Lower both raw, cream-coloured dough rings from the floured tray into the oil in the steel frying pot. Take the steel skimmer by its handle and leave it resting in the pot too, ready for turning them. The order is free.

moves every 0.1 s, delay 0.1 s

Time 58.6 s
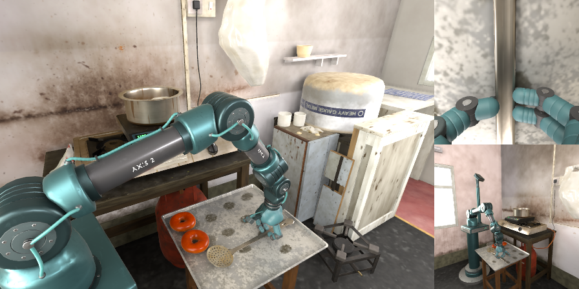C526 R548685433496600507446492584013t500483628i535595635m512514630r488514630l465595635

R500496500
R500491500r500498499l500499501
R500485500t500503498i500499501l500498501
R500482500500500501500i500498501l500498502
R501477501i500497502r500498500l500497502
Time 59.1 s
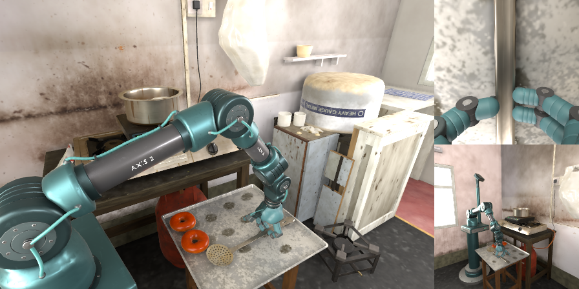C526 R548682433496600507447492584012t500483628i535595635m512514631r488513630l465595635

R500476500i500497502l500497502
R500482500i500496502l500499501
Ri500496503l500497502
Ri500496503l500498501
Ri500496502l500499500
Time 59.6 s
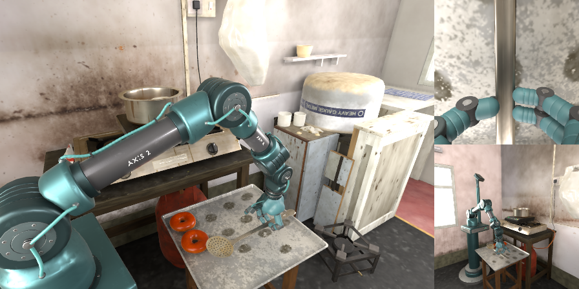C526 R548674433496600507447492584012t500483628i535590639m512514631r488514630l465592638

Ri500497501l500498501
R499495501499501501500i500498501l500495503
R498487501500502501500i500498501l500494503
R496476502500504500500
R493465502500507500500i500498501l500497502
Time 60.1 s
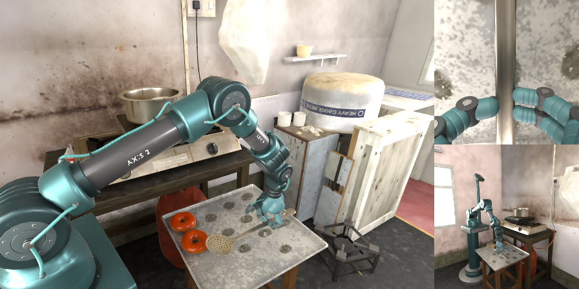C526 R548672433495600507447492585012t500483628i535586641m512514631r488514630l465587640

R491454504500508501500i500498501
R490448504500509501500m500498499r500499501
R490445505500509501500
R489444505499510501500
R490443505499510501500
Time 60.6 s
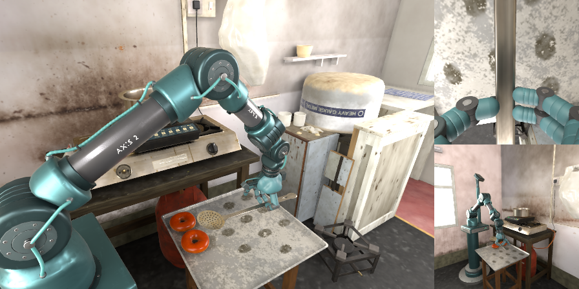C526 R544649435497600508460491591012t500483628i535583642m512514631r488514631l465583643

R489444505500509501500
R489444504500509501500
R489444505500509501500
R488444506499509501500
R487445507499509501500
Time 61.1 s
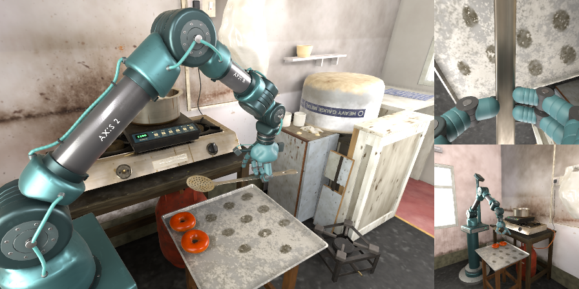C526 R538619437498600509476491597012t500483628i535583642m512514631r488514631l465583643

R485446508499509500500
R484446509499510500500
R482448512499510500500
R480449513499510500500
R477450516499510500500
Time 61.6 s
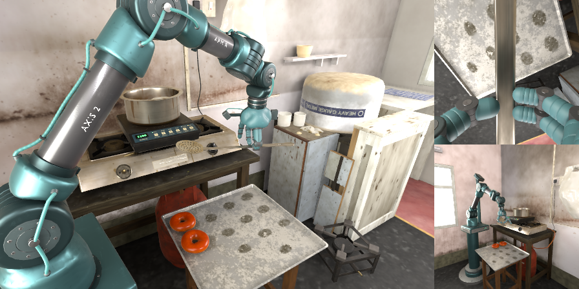C526 R531594441499600508492492599012t500483628i535583642m512514631r488514631l465583643

R475452518499511499500
R472455521500512499500
R469458523500512499500
R467461525500512499500
R464466528500512499500
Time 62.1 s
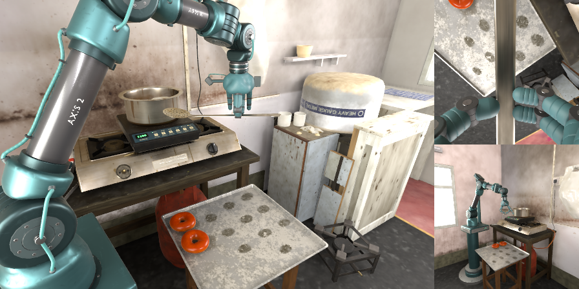C526 R518569450503600507511493599012t500483628i535583642m512514631r488514631l465583643

R462470530501512499500
R460475532501513500500
R459480533502513500500
R458485535502512499500
R458490535502511499500
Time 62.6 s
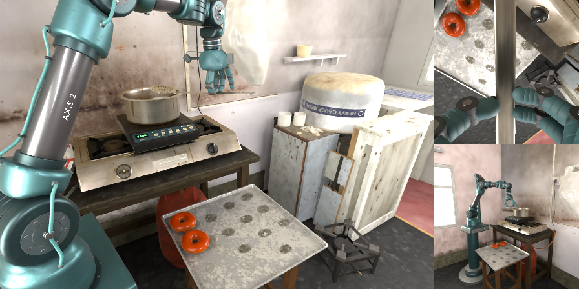C526 R497553466507600507535491593012t500483628i535583642m512514631r488514631l465583643

R460494535502510499500
R464499532502508499500
R467502531502506498500
R472505529502503496500
R476508528502499493500
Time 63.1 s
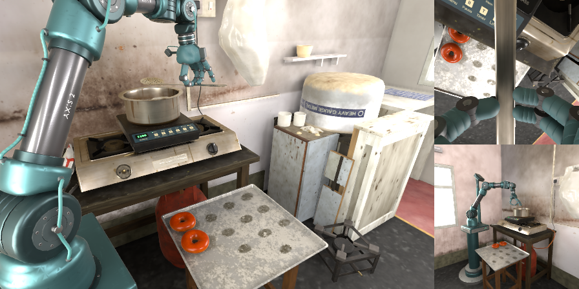C526 R478550482511599508549487586012t500483628i535583642m512514631r488514631l465583643

R480509526501496491500
R484509523500494491500
R488508520500493491500
R492506516500493492500
R494505514499493493500
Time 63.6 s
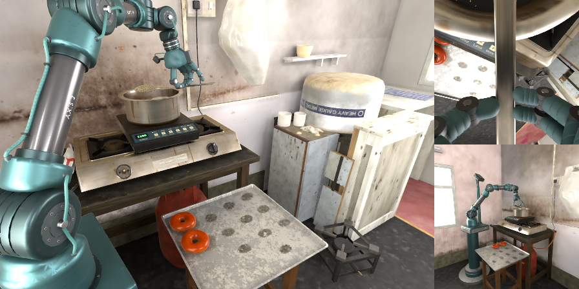C526 R467555496525596511541479589012t500483628i535583642m512514631r488514631l465583643

R495504513499493493500
R495503512499493493500
R496502512500493493500
R495503513499492493500
R495503512499492493500
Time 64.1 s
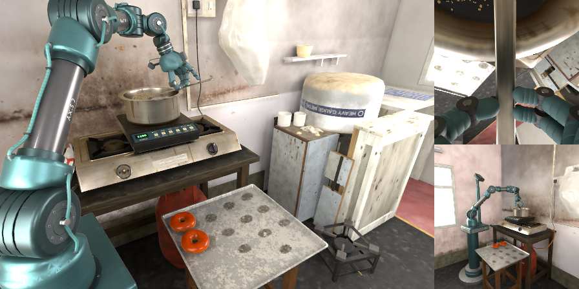C526 R465557503536592514527476593012t500483628i535583642m512514631r488514631l465583643

R495504511499493493500
R495502510499494493500
R494504510499494493500
R494504509498494494500
R495504508498495494500
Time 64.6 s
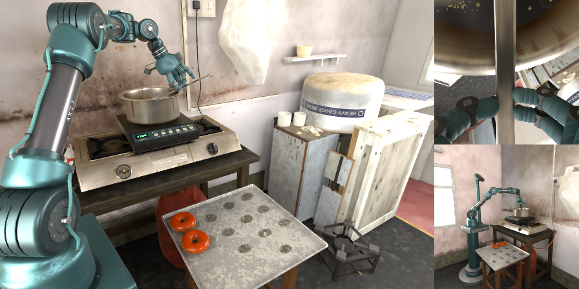C526 R463558508545588517513475596012t500483628i535583642m512514631r488514631l465583643

R493505508498495494500
R493504507499496494500
R495503505499497495500
R497502504499498496500
hold
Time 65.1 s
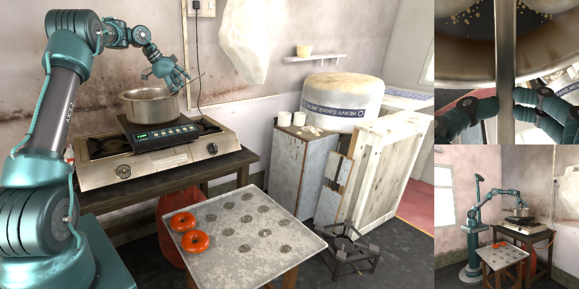C526 R460560512553583518502477597012t500483628i535583642m512514631r488514631l465583643

hold
hold
Rt500502499m500499499
Rt500501500m500501500r500499500
Rt500499500r500501500
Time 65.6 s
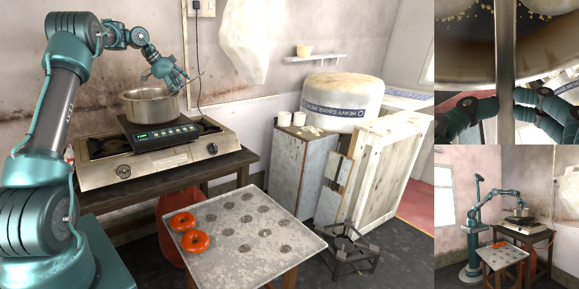C526 R459561512555582518500478598012t500483628i535583642m512514631r488514631l465583643

hold
Rt500498500m500502500r500502500
Rt500498500r500502500
R500501500t500494500i500501499m500505500r500506500l500501499
Rt500490501i500510494m500508500r500509500l500510494
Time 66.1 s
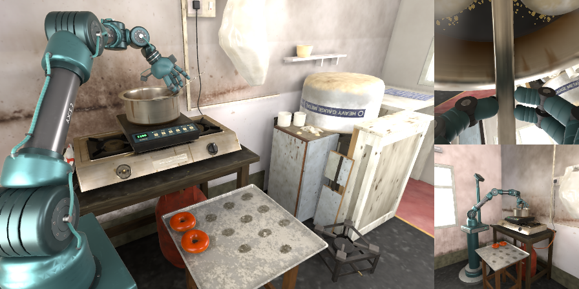C526 R459560512555582518500478598015t500482628i535583642m512516631r488515631l465583643

Rt500488501i500515491m500510499r500511499l500513491
Ri500514491m500510499r500509499l500513491
Ri500510493l500510492
Rr500503500l500507494
Ri500503497m500501500
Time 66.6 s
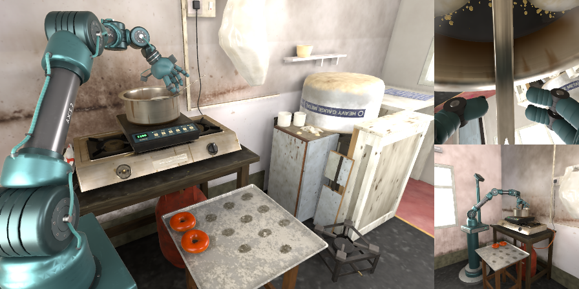C526 R459561512554582518500478598037t500472628i535598633m512527631r488527631l465596634

Rl500503498
Ri500503497
hold
R498496500500500501500t500499500i500504496m500501500r500501500
R495490498501500503500i500504496
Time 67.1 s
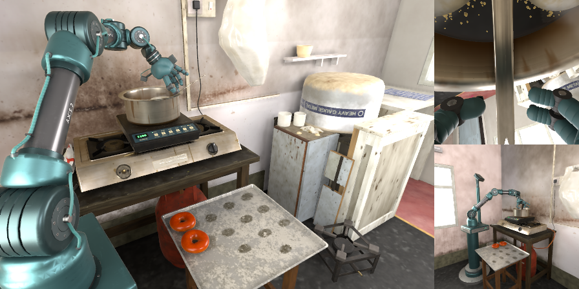C526 R459561512554582518500478598042t500469628i535600632m512529631r488529631l465603629

R491481496503500505500t500497500m500503500r500503500
R487472494504500507500
R480466492504498509500t500497501m500502501r500503501
R472465490504495511500t500496503m500503503r500504503
R468466486504493513500t500498502m500502502r500502502
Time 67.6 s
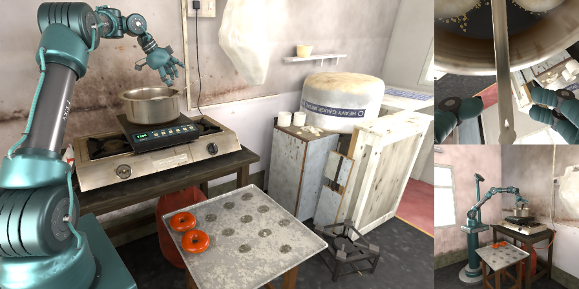C526 R453550510546586523502474596047t500467628i535599632m512532631r488532631l465603629

R465472485503492514500t500496505m500504505r500504505
R464476484502492515500
R463478485500492516500t500495507m500505507r500504507
R463477484498491516500t500498503m500501502r500501502
R462478485496491515500t500496506m500503505r500503505
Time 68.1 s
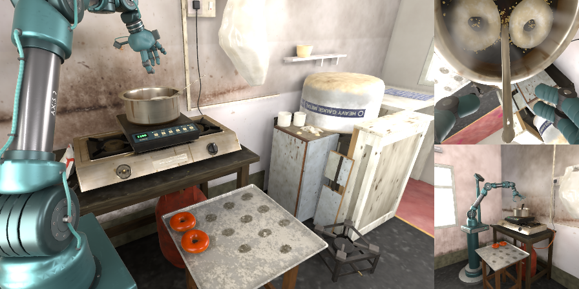C526 R435536503521593531496469595058t500461635i535599632m512538638r488538638l465603629

R466480486495492511500t500499501m500500501r500501501
R473484489494493507500t500496504m500504505r500504505
R482490493496495504500t500497503m500503504r500503504
R492496498498497503500t500498503
R498499500
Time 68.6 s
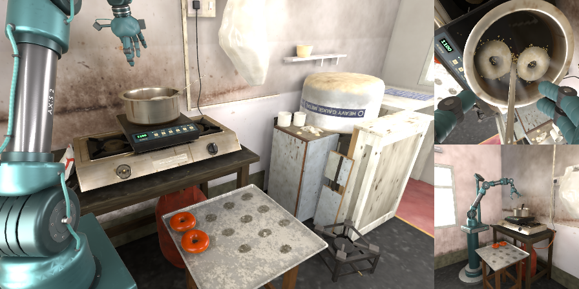C526 R420527496502597525488476596069t500455641i535599632m512543644r488543644l465603629

Rr500500501
hold
hold
hold
hold
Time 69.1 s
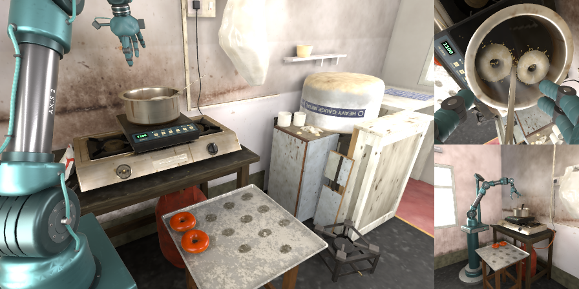C526 R419527496500597524488476596071t500454643i535599632m512543645r488543645l465603629

hold
hold
hold
hold
hold
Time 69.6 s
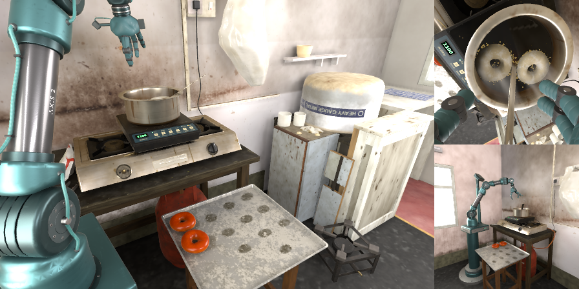C526 R419527496500597524488476596070t500455643i535599632m512543645r488543645l465603629

hold
hold
hold
hold
hold
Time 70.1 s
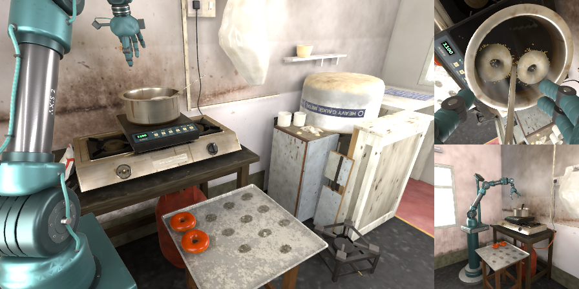C526 R419527496500597524488476596070t500455643i535599632m512543645r488543645l465603629

done
